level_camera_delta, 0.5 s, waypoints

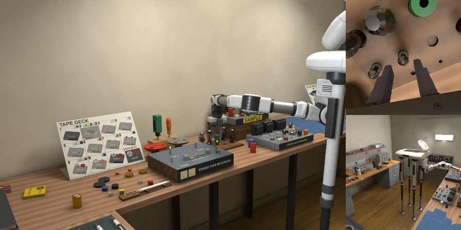R 257 529 1849, 0 100 0, 93 0 36, 33. Base. Camera 610, -1 21 98, 100 3 0

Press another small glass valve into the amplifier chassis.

R500516500500500500500 B500500500
